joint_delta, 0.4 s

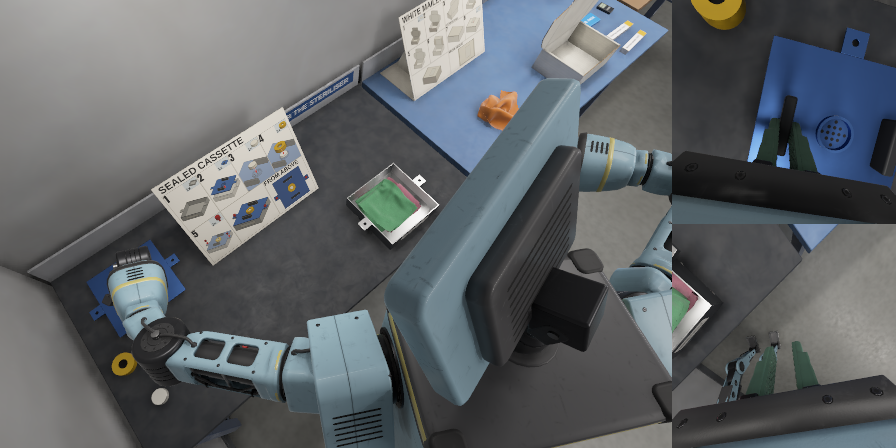R joints 115 56 -122 115 91 -69 -124, 396 -288 160, 0 0 -100, 2 -100 0, 22. L joints 59 72 -77 53 76 -68 107, 324 746 28, -17 27 -95, 86 51 -1, 14. Torso joints 513. Base. Camera -18 282 1089, 41 -9 -91, -18 -98 2

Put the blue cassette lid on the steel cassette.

R500501500501500500500500 L499622512690496466540487 B500500500
